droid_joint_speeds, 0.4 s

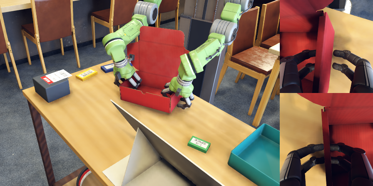R joints -6 15 28 45 141 132 47, 488 -111 18, -30 13 -94, -2 99 14, 5, tips 18 -11 129, 18 10 127, -18 11 126, -18 -11 126. L joints -3 9 26 57 146 136 50, 471 108 25, -27 -27 -92, -14 96 -24, 31, tips 19 23 131, 18 -24 131, -18 -21 130, -18 23 131. Torso joints 759. Base. Camera 1336 441 672, -72 -42 -56, -53 85 4

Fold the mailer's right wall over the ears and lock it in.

[0.00, 0.00, 0.00, 0.00, 0.00, 0.00, 0.00, 1.00, 0.000, 0.000, 0.000, 0.000, 0.000, 0.000, 0.000, 0.000, 0.000, 0.000, 0.000, 0.000, 0.00, 0.02, -0.02, -0.03, -0.02, -0.02, 0.00, 0.85, 0.000, -0.008, 0.000, 0.000, 0.002, -0.002, 0.000, -0.014, 0.007, 0.000, -0.015, 0.000, 0.000, 0.000, 0.000, 0.000]
